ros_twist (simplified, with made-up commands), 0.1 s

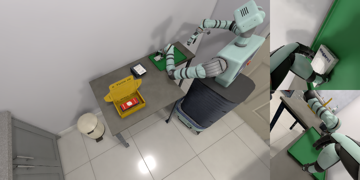R 428 -122 942, 2 14 -99, 17 98 14, 52, tips 12 7 104, 18 71 106, 4 71 105. L 602 150 818, 6 31 -95, -99 17 -1, 54, tips 13 -3 104, 17 -70 105, 3 -70 105. Base. Camera -77 962 1852, 44 -29 -85, -65 -76 -7

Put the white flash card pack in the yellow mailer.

right_twist: {linear: {x: 0.000, y: 0.000, z: 0.000}, angular: {x: 0.00, y: 0.00, z: 0.00}}
right_gripper: {position: 0.052}
right_thumb: {thumb_x: 0.000, thumb_y: 0.000, thumb_z: 0.000}
right_index: {index_x: 0.000, index_y: 0.000, index_z: 0.000}
right_middle: {middle_x: 0.000, middle_y: 0.000, middle_z: 0.000}
left_twist: {linear: {x: 0.000, y: 0.000, z: 0.000}, angular: {x: 0.00, y: 0.00, z: 0.00}}
left_gripper: {position: 0.052}
left_thumb: {thumb_x: -0.004, thumb_y: -0.033, thumb_z: 0.007}
left_index: {index_x: 0.000, index_y: 0.000, index_z: 0.000}
left_middle: {middle_x: 0.000, middle_y: 0.016, middle_z: 0.001}
cmd_vel: {linear: {x: 0.000, y: 0.000}, angular: {z: 0.00}}
